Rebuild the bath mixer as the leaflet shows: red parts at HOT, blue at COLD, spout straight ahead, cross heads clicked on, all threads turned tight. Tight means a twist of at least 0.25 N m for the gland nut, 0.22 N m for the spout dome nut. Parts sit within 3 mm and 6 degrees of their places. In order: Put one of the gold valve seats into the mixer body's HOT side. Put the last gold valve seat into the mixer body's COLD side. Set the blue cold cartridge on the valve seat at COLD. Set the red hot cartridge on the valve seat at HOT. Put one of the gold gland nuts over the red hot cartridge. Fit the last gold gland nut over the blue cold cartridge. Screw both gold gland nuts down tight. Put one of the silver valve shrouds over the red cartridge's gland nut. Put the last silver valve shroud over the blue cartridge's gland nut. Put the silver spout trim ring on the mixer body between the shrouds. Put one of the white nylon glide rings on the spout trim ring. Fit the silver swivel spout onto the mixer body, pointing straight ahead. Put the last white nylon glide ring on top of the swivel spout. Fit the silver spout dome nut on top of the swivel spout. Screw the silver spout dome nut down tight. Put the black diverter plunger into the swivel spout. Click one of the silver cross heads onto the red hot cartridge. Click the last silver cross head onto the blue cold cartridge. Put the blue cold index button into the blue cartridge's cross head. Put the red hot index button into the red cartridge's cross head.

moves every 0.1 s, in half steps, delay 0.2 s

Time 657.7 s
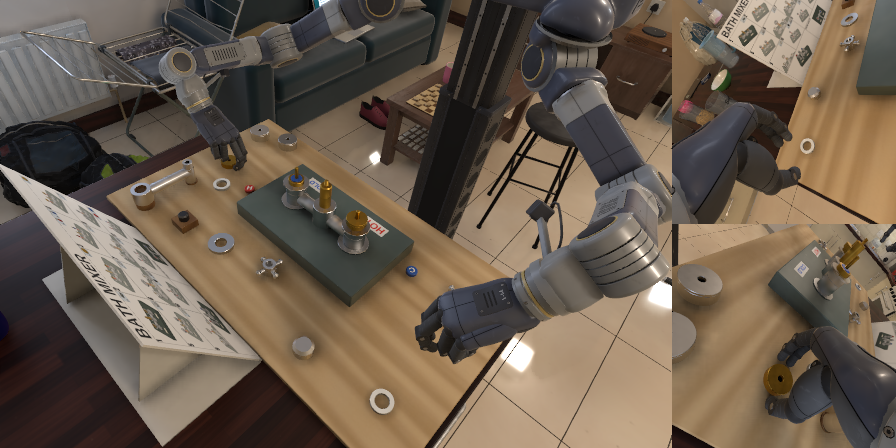C547 R447674463502600500579499439050t515515624i524579625m506579625r490540566l479539560e474631532 L552634325500600499600500504035t515478625i524428626m507428626r490460566l478460559e628610375

Rt500504500i500496500m500496500
Rt500505500i500495500m500495500
Rt500505500i500495500
Rt500504500i500495500m500495500
Rt500504500i500495500m500495500
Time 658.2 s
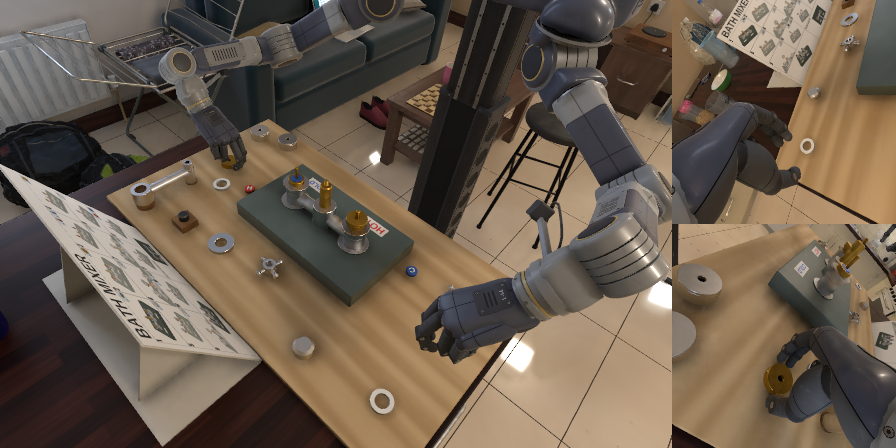C547 R447674463501600500579499439044t515517624i524576625m506576625r490540566l479539560e474631532 L552634325500600499600500504035t515478625i524428626m507428626r490460566l478460559e628610375

Rt500504500i500495500m500495500
Rt500501500i500499500m500499500
Rt500508498i499498499m500498499r500500499l500500499
Rt501514497i499495499m500495498r500500497l500500497
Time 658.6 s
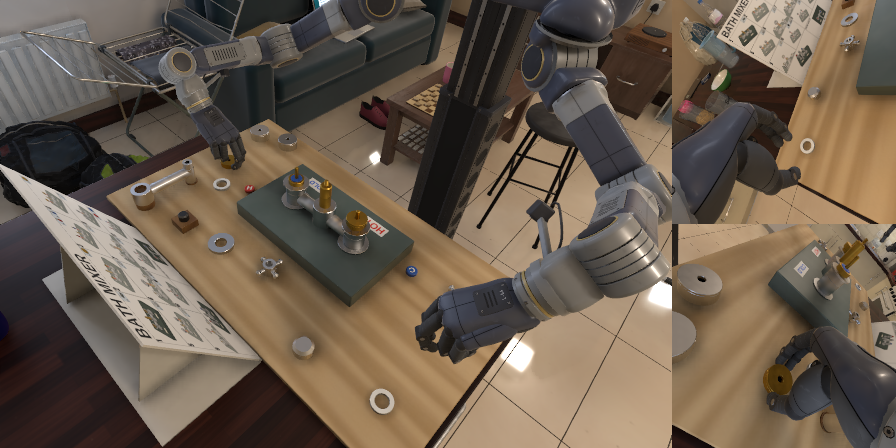C547 R447674463501600500579499439037t515520625i524571626m506572626r490540566l479539560e474631532 L552634325500600499600500504035t515478625i524428626m507428626r490460566l478460559e628610375

Rt501518496i499492498m500492497l501500497
R501496501t501516497r500500497
R501480501t501517496i499491498m499491497r500500497l501501498
R504460499500496500500m499491498l501500498
R522442486500486500500r500500497l500500498
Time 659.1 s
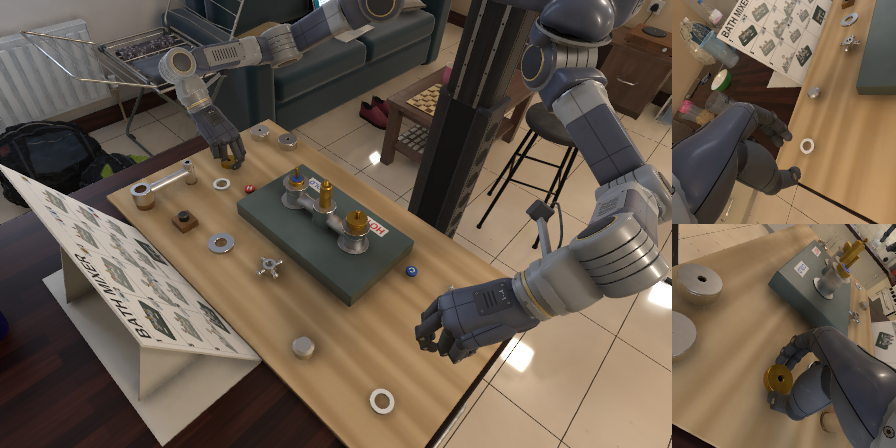C547 R447674463502600500579499439035t515522624i524571625m507572625r490540563l479539557e474631532 L552634325500600499600500504035t515478625i524428626m507428626r490460566l478460559e628610375

R543432467500476500500r500500497l500500498e477472475
R559432449500470500500e469456469
R571436441500466500500r500501497l500501498e467450460
R577438436500466500500e467442452
